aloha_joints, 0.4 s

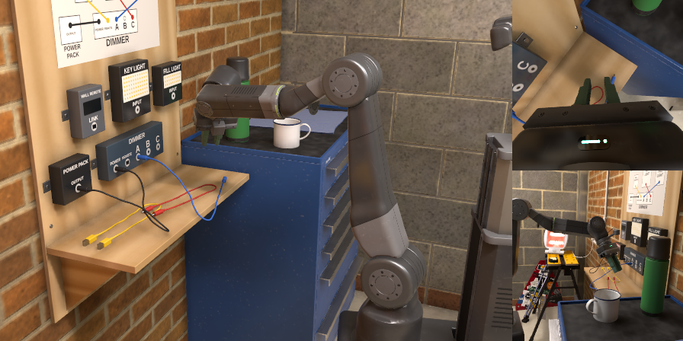R joints 21 23 72 -27 59 51, 549 -342 135, 27 -52 -81, -89 -46 0, 24. Torso joints 278. Base. Camera 189 1148 589, 15 -93 -33, -99 -16 1
[0.364, 0.407, 1.265, -0.472, 1.028, 0.890, 0.22, 0.278, 0.000, 0.000, 0.000]

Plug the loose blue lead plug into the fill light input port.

[0.391, 0.467, 1.376, -0.607, 1.006, 1.237, 0.22, 0.278, 0.000, 0.000, 0.000]
